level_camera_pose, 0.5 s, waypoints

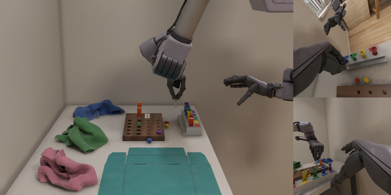R 360 401 1618, -89 44 -6, -36 -62 70, 96, tips 15 -12 123, 26 105 124, 5 106 125, -16 106 122, -40 102 103. L 119 409 1578, 0 100 0, -95 0 -32, 0, tips 15 -40 124, 21 -54 125, 5 -53 125, -12 -42 56, -28 -39 51. Base. Camera 533, 0 25 97, 100 0 0
R590600655411544494464438570096t500500500i500500500m500500500r500500500l500500500 L530602644500600500405500468000t500500500i500500500m500500500r500500500l500500500 B500500500

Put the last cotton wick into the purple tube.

R590600654 L542599662499600500406499465000t501492497i499505498m500504498
